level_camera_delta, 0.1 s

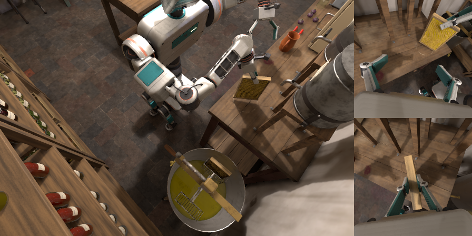R 440 792 584, 57 82 -9, -17 0 -99, 23. L 521 774 844, 14 71 -70, -98 0 -19, 144. Camera 1446, 0 92 40, 100 0 0

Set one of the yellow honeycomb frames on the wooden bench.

R502512502500500500477 L499499500500500500500
